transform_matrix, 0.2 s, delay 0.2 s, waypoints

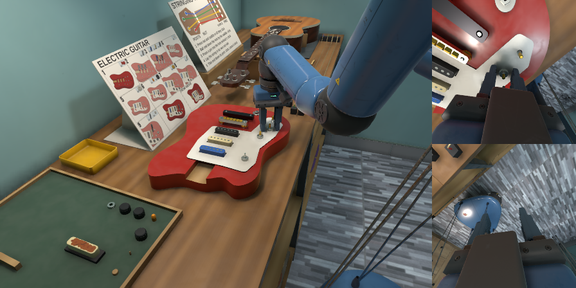R 355 -386 114, 1 0 -100, -5 -100 0, 60. L 472 -23 64, 0 0 -100, -66 -75 0, 31. Base. Camera 8 630 529, 61 -57 -55, -70 -71 -4
right matrix: 0.999 -0.052 0.006 0.355 -0.052 -0.999 0.000 -0.386 0.006 -0.001 -1.000 0.114; gripper: 0.060
left matrix: 0.754 -0.657 0.000 0.472 -0.657 -0.754 -0.003 -0.023 0.002 0.002 -1.000 0.064; gripper: 0.031
base: 0.000 0.000 0.000

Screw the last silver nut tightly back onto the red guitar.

right matrix: 0.999 -0.052 0.006 0.356 -0.052 -0.999 0.000 -0.386 0.006 -0.001 -1.000 0.114
left matrix: 0.753 -0.658 0.001 0.472 -0.658 -0.753 -0.003 -0.023 0.002 0.002 -1.000 0.067; gripper: 0.027
base: 0.000 0.001 0.000
